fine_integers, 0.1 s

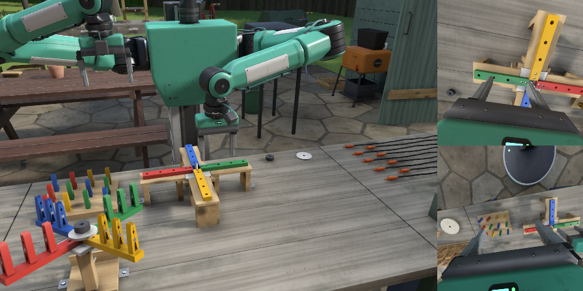R 383 -290 321, 0 1 -100, 0 100 1, 110. L 543 -15 127, 0 0 -100, -1 -100 0, 74. Base. Camera 1353 -203 566, -87 21 -44, 24 97 -1
38289,-29048,32127,0,-31399,-142,11000,54339,-1535,12707,-31383,168,-19,7438,0,0,0

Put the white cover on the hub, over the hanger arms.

38287,-29061,32126,-3,-31400,-137,11000,52485,3244,12276,-31355,158,32,7625,0,0,-5
